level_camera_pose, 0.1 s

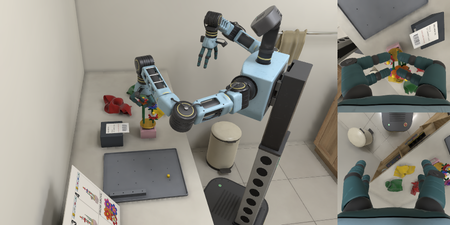R 243 666 1388, 0 100 0, -53 0 -85, 112, tips 19 -66 131, 19 66 131, -19 66 131, -19 -66 131. L -72 777 1098, 0 100 0, -95 0 31, 10, tips 19 13 109, 19 -13 109, -19 -13 109, -19 13 109. Base. Camera 1855, 3 59 81, 100 -6 0
R561667597500600500447500415112t500500500i500500500m500500500r500500500 L482694524500600500405500531010t500500500i500500500m500500500r500500500 B500500500

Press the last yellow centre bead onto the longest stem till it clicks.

L488701512500600500403500525010
